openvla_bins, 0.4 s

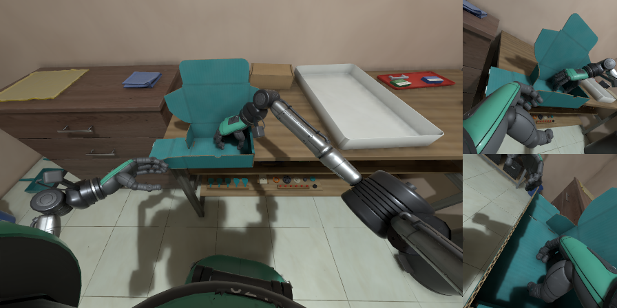R -5 -29 575, 2 60 80, -99 -8 9, 46, tips 15 14 124, 21 75 125, 4 76 125, -12 77 121, -27 79 109. L -209 65 453, 94 22 26, -1 78 -63, 54, tips 15 -12 124, 21 -81 125, 4 -82 125, -13 -82 122, -27 -84 109. Base. Head 9 43. Camera 1266, -3 -63 -78

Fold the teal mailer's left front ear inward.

128 128 128 128 128 128 82 128 128 128 128 128 128 128 128 128 128 128 128 128 128 128 128 121 133 127 128 128 145 128 128 128 128 128 128 128 128 128 128 128 128 128 128 128 128 128 128 128 128
